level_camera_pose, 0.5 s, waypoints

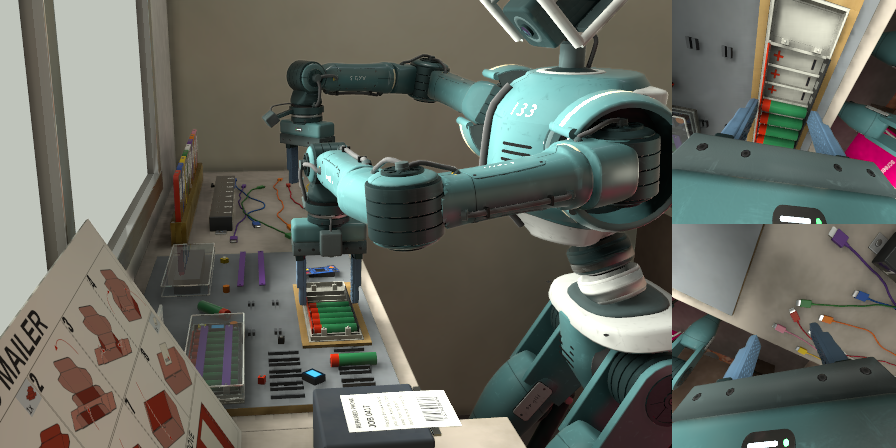R -58 353 1575, 0 100 0, -75 1 66, 70. L -12 441 1150, 0 100 0, 99 0 11, 70. Base. Camera 485, 0 27 96, 100 0 0
R485588644500600500425501566070 L497610537500600500599500511070 B500500500

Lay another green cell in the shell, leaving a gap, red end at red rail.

L497608537
